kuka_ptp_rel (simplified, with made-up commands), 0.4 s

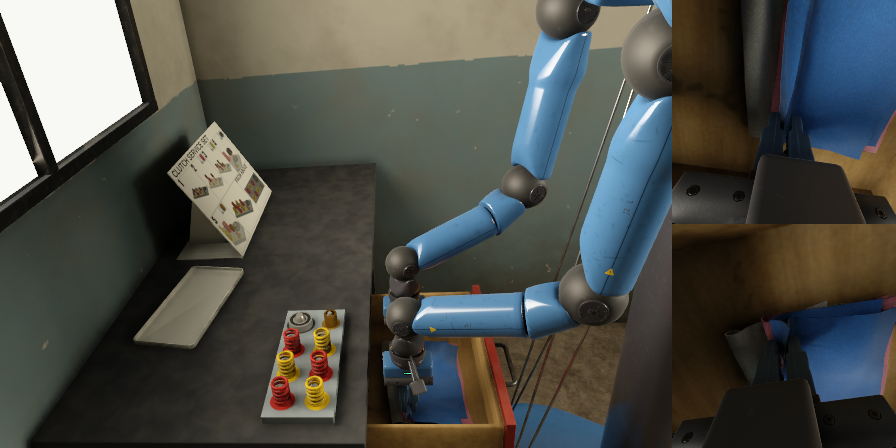R joints -24 4 72 0 -76 114, 412 -64 695, 0 0 -100, -100 -1 0, 10. L joints -17 1 76 0 -77 -73, 410 117 695, 0 0 -100, -100 -1 0, 9. Torso joints 725. Base. Camera 413 893 1545, 12 -87 -48, -99 -9 -9

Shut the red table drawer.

R: GRIP(47.5)
L: PTP_REL {A1 -0.02, A2 -0.08, A3 0.25, A4 -0.02, A5 -0.13, A6 0.03}
L: GRIP(46.5)
